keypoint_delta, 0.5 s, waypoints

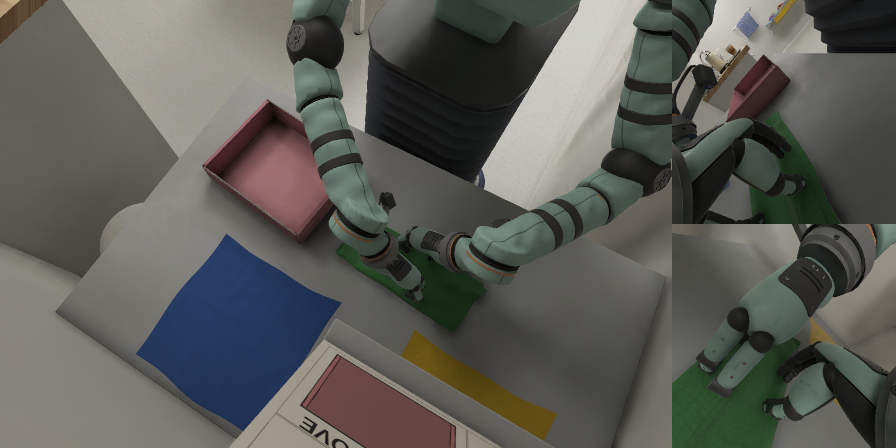R 98 778 186, 0 100 0, 75 0 -66, 34, tips 12 16 105, 18 63 106, 4 63 106. L 137 777 245, 0 100 0, 85 0 -52, 34, tips 12 -16 105, 18 -62 105, 3 -63 105. Base. Camera 1598, -3 93 36, 100 3 0

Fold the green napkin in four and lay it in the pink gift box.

R500509500496500503503500496t500500500i500500500m500499500 L500510500503499497495499502t500500500i500499500m500500500 B500500500
